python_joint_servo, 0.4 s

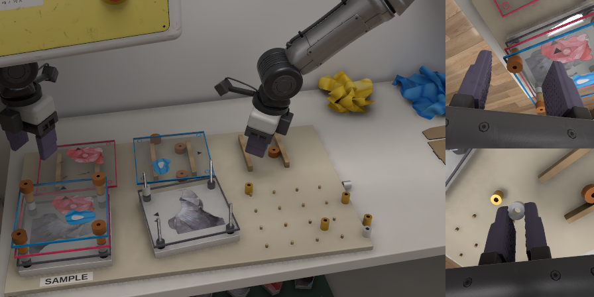R joints -24 77 -56 128 5 -39 27, 99 -342 905, 12 17 -98, 80 -60 0, 14. L joints 15 31 -80 133 21 -104 42, 164 75 966, 0 -1 -100, -70 -71 1, 56. Torso joints 634. Base. Camera -801 46 1628, 76 -26 -60, -33 -94 0
right.servo_j([-0.412, 1.345, -0.986, 2.233, 0.091, -0.689, 0.468])
right.gripper.move(0.014)
left.servo_j([0.266, 0.532, -1.404, 2.322, 0.361, -1.814, 0.729])
left.gripper.move(0.056)
torso.move(0.634)
base.move(0.000, 0.000, 0.000)

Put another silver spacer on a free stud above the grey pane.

right.servo_j([-0.135, 1.348, -1.246, 2.248, 0.436, -0.425, -0.334])
right.gripper.move(0.000)
